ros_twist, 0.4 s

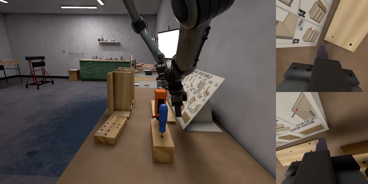R 336 -23 934, 24 6 -97, -34 -93 -15, 0. L 398 352 914, 17 -21 -96, -99 -2 -17, 0. Base. Camera 47 -607 1227, 13 95 -28, 99 -13 2

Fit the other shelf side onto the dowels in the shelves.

right_twist: {linear: {x: -0.007, y: 0.006, z: -0.039}, angular: {x: -0.01, y: 0.04, z: -0.02}}
right_gripper: {position: 0.000}
left_twist: {linear: {x: 0.000, y: 0.000, z: -0.002}, angular: {x: 0.00, y: 0.00, z: 0.00}}
left_gripper: {position: 0.000}
cmd_vel: {linear: {x: 0.000, y: 0.000}, angular: {z: 0.000}}
